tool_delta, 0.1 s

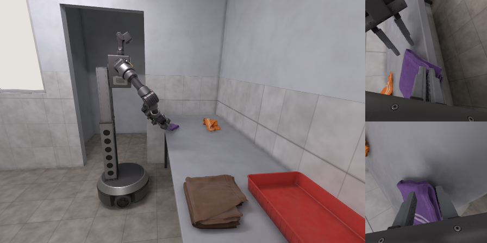R -101 598 1650, 44 66 60, -40 75 -53, 36. L -201 605 1735, 71 47 -52, -38 88 28, 4. Base. Camera 638, 1 30 95, 100 -4 0

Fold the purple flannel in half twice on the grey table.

R499497511499500500500 L500500500500500500502 B500500500
